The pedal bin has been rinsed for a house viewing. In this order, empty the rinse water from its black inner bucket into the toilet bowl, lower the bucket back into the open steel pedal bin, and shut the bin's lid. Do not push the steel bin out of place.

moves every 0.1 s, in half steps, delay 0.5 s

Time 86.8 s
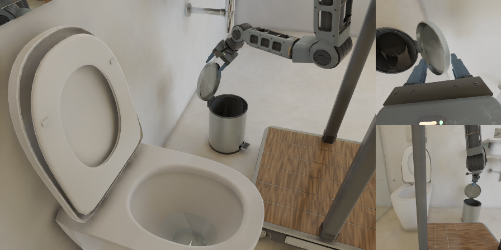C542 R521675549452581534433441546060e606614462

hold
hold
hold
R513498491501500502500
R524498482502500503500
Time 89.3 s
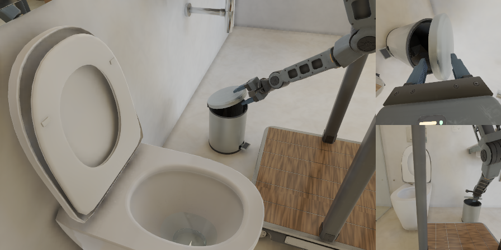C542 R553707528439566544446425538060e636601464

R513510491
R511512492
R513512491
R510508490
R508504494
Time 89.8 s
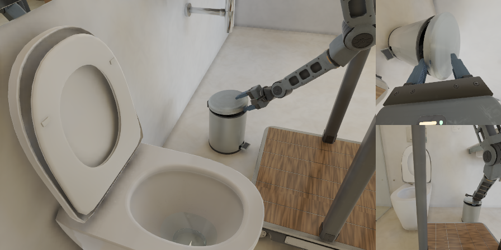C542 R555714526438564545448423537060e634602470

hold
hold
hold
R510490490
R523482481500500500519
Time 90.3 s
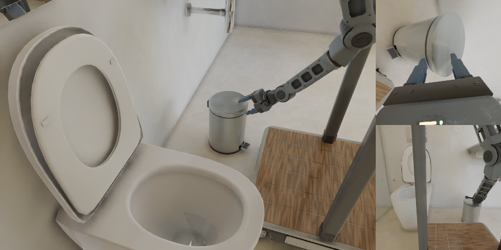C542 R558718524438564545448424537060e633602471

R532464477
R534444475501500502530
R532424479
R526414481
R516416488
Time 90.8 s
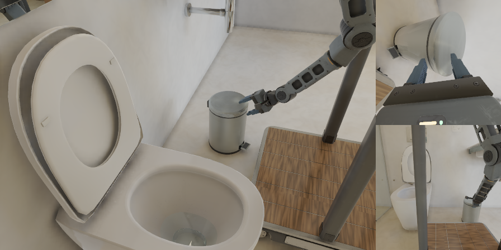C542 R560717522438565545447424538060e636601469

R510428493
R505446496
R503464498
R502480499
hold
